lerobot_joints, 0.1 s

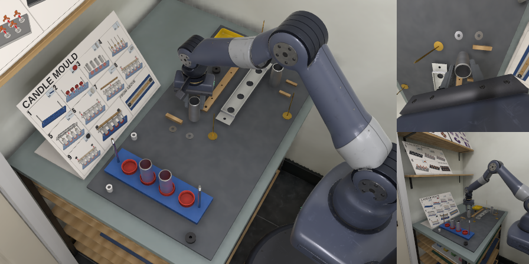R joints 0 55 68 0 58 61, 609 -2 101, 0 0 -100, 87 49 0, 35. Torso joints 588. Base. Camera 102 642 1166, 34 -44 -83, -79 -62 1
{"j1.pos": 0.2, "j2.pos": 54.5, "j3.pos": 67.5, "j4.pos": -0.1, "j5.pos": 58.0, "j6.pos": 60.7, "grip.pos": 32, "t1.pos": 588.3, "forward.pos": 0.0, "left.pos": 0.0, "turn_left.pos": 0.0}

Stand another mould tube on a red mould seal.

{"j1.pos": -3.1, "j2.pos": 54.1, "j3.pos": 65.8, "j4.pos": -0.1, "j5.pos": 60.3, "j6.pos": 61.2, "grip.pos": 27, "t1.pos": 588.3, "forward.pos": 0.0, "left.pos": -0.1, "turn_left.pos": 0.0}
